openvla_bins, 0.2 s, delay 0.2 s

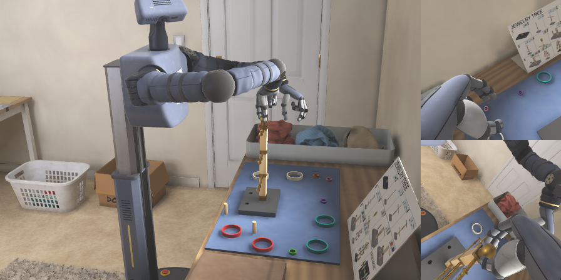R 194 -85 1697, 4 94 34, -12 -33 93, 23, tips 15 27 124, 23 63 125, 6 65 126, -9 40 61, -21 40 55. L 332 -91 1865, -6 100 7, -94 -8 32, 38, tips 15 -21 125, 24 -73 126, 6 -73 125, -10 -40 66, -22 -39 60. Base. Camera 892, -4 -94 -35

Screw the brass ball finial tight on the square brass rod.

128 128 128 129 177 147 21 128 128 128 128 128 128 128 128 128 128 129 127 128 129 127 128 128 128 128 128 128 101 128 128 128 128 128 128 128 128 128 128 128 128 128 128 128 128 128 128
